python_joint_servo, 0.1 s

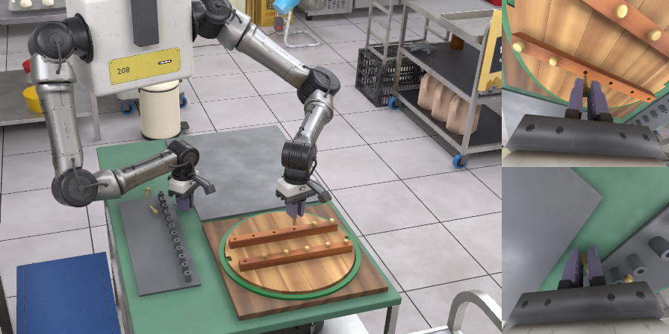R joints 27 11 -94 107 26 -94 65, 187 54 862, 0 0 -100, 52 -85 0, 11. L joints 48 42 -69 96 59 -84 50, 497 233 960, 0 0 -100, 0 -100 0, 11. Torso joints 594. Base. Camera 1705 -666 1982, -73 46 -51, 52 85 1
right.servo_j([0.474, 0.183, -1.637, 1.871, 0.463, -1.645, 1.129])
right.gripper.move(0.011)
left.servo_j([0.842, 0.732, -1.210, 1.677, 1.032, -1.472, 0.878])
left.gripper.move(0.011)
torso.move(0.594)
base.move(0.000, 0.000, 0.000)

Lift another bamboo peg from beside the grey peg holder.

right.servo_j([0.486, 0.181, -1.617, 1.937, 0.483, -1.714, 1.145])
right.gripper.move(0.000)
left.gripper.move(0.000)
